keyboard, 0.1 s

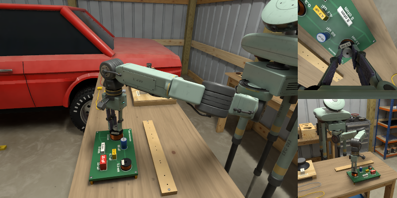R -126 426 612, 0 100 0, -87 0 50, 26. Base. Camera 512, 1 44 90, 100 -3 0

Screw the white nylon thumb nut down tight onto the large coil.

> f1 e5 x8
